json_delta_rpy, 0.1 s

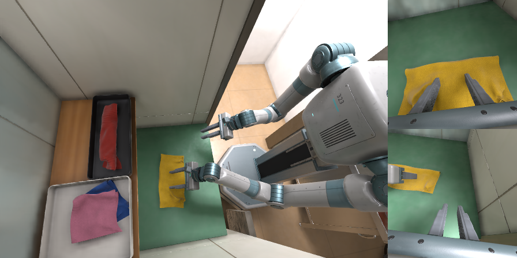R 509 -150 911, 66 -6 -75, -9 -100 0, 26. L 695 57 821, 66 -7 -75, -9 -100 1, 66. Base. Camera 723 210 1850, -16 -38 -91, -98 14 12

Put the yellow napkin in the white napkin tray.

{"left": {"position": {"x": 0.0, "y": 0.0, "z": -2.7}}}
